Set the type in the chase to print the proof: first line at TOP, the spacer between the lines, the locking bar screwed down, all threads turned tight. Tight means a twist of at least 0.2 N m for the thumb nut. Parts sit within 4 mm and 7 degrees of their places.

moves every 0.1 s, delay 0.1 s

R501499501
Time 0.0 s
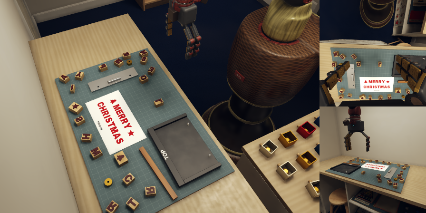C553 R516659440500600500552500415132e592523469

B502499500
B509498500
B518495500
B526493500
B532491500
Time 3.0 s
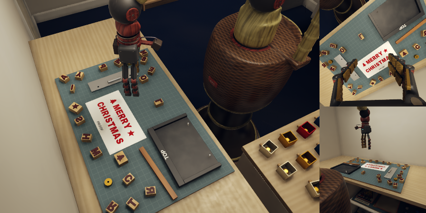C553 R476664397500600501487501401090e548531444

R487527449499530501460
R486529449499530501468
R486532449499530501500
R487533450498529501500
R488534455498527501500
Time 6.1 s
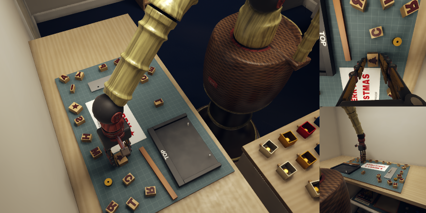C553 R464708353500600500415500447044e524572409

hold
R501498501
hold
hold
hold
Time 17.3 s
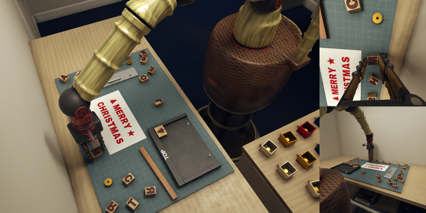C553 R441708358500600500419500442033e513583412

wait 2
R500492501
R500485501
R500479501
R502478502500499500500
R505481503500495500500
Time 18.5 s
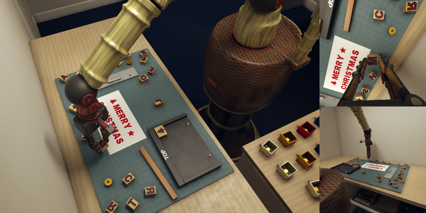C553 R448697359500600500441500419033e519572415

R538494508500450500500
R537495508500449500500
R537496509501449499500
R537496508501449499500
R537498508500449499500
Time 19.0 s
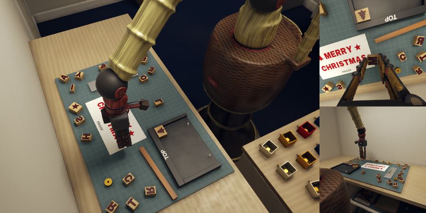C553 R469694363500600500535500407033e530560417

R537498509500449499500
R538499509500449499500
R537500508500449500500
R537502508500448500500
R536502508500449499500
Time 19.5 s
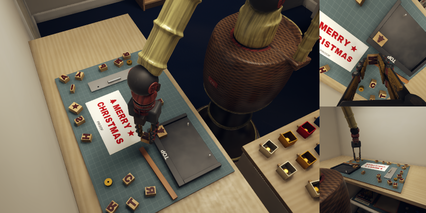C553 R489695367499600500596501473033e540551419

R534503508500454499500
R529504507500461499500
R520506505500472500500
R512507503500482500500
R506505502499492499500
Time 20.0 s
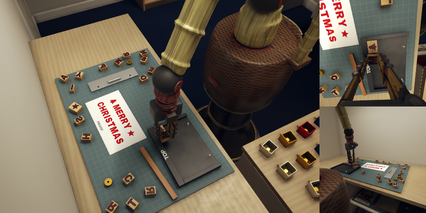C553 R503698370499600500591501541033e547547420

hold
R500497502500500500500
R500497502
hold
hold
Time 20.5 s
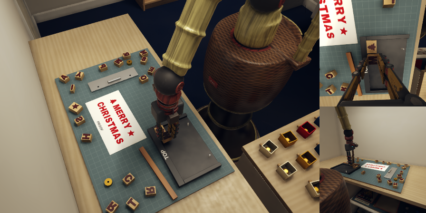C553 R504699370500600500589500545033e547548420

R501500500499500500500
R502501500
R502505500
R501507500
R500510501
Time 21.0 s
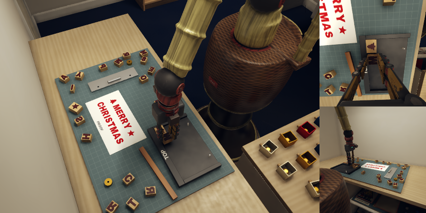C553 R505701370500600499589501545033e547549419

R500510502
R500508502
R499503502
R498501502
R497501503499500500510
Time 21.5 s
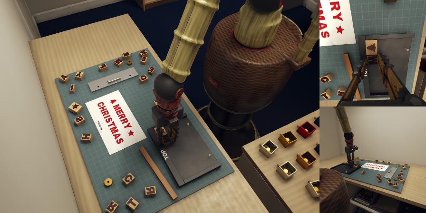C553 R504705370500600499589501545033e545551417

R497501502500500500507
Re493499493
hold
hold
R501498502
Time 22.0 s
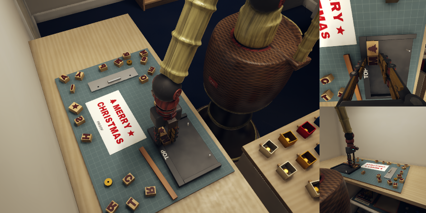C553 R503706370500600499589500545043e544552416

hold
hold
hold
hold
R500491501
R500484502499500500503
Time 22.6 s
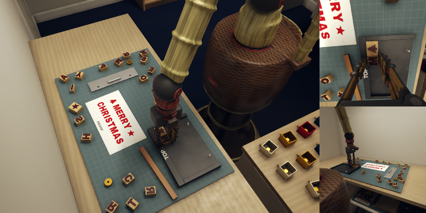C553 R503706370500600499589501545040e544551416

R499481507499504500500
R499485516500511500500
R496489529500522500500
R494491541500532500500
R493493553501540500500
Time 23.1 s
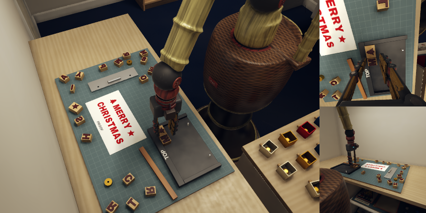C553 R502699376499600499595501530043e546546423

R492494560501545499500
R491496562500548499500
R491497562501548500500
R492498562501548500500
R492498562501548500500
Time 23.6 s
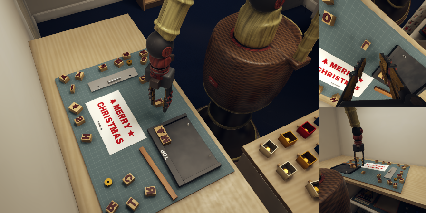C553 R497697406500600499587500451043e544540439

R492500563501548499500
R491501562501548500500
R491503562501549500500
R491503561501548500500
R492505556501543500500
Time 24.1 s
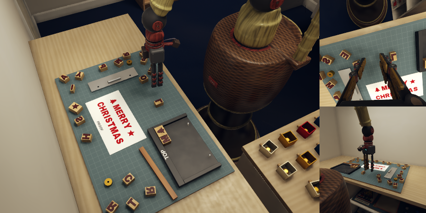C553 R492698438500600498517498402043e541538456

R493506548501537500500
R495508534501527500500
R497509521502516500500
R499506509502507500500
R501502502501502500500
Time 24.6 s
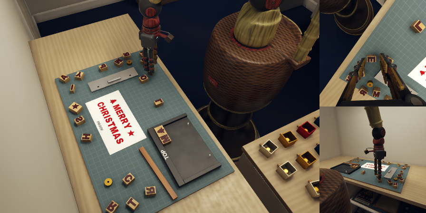C553 R489702460500600498460498409043e536540467

hold
hold
hold
hold
R500499499
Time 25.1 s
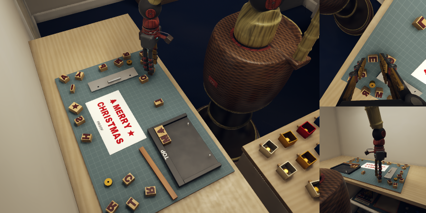C553 R489703461500600499458499409043e536541467

R501499498
hold
hold
hold
R500501502
R498505503
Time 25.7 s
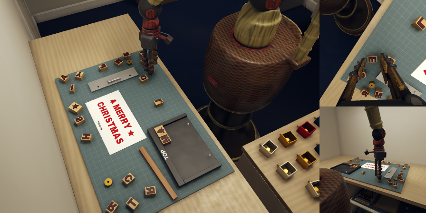C553 R489703460500600499458499409043e536541466

R499508502
R500509501
R502507500
R502504500
hold
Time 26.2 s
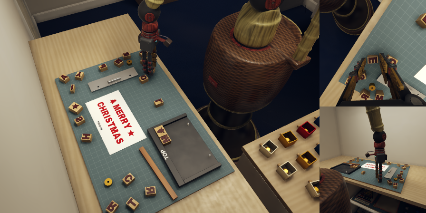C553 R488707461500600499458499409043e532544467

R501499500
R501499500501500500486
hold
hold
Re492497500
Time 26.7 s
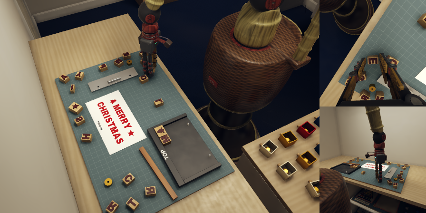C553 R488708461500600500458500409043e532544466

R501498500
hold
hold
hold
R501498500500500500495
hold
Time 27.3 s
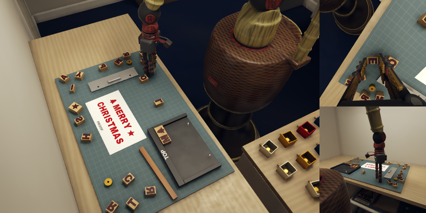C553 R488708461500600500458500409033e531544466

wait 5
R501492500
R501486500
R501480500
R502479499500499500500
R502481494500496500500
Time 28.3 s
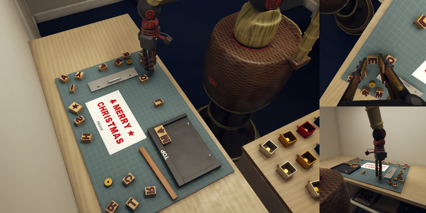C553 R488702461500600500458500409033e534541466

R503485487500490500500
R505488475500481500500
R508490462500472500500
R511492451500465500500
R512493445499461500500
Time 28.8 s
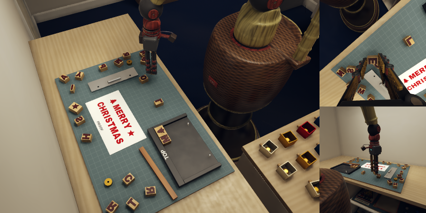C553 R491696448499600501490501401033e541536461

R512494443499458499500e503500472
R511495443499458499500e502501471
R510496443499458500500
R511497444498458500500
R512498444498457499500
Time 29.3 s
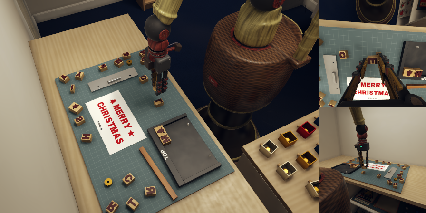C553 R496694421499600502554502416033e545536446

R511498443499457499500
R511500443499458500500
R511501443499458500500
R511502444499458499500
R510502444498458499500
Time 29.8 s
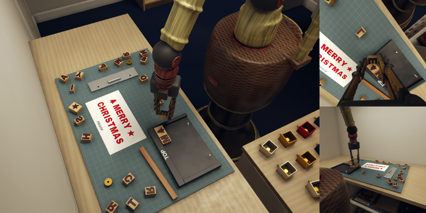C553 R503694388499600501599501486033e548540431

R509504449498462500500
R508505457499467500500
R506507470499476500500
R504508482499486500500
R502505493498494500500
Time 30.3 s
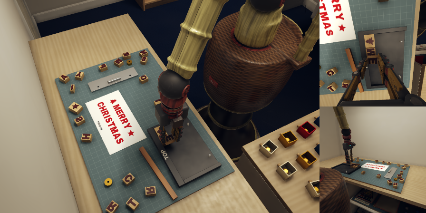C553 R507698365499600501591501542033e549546417

R501501499499498500500
hold
R500498501
hold
hold
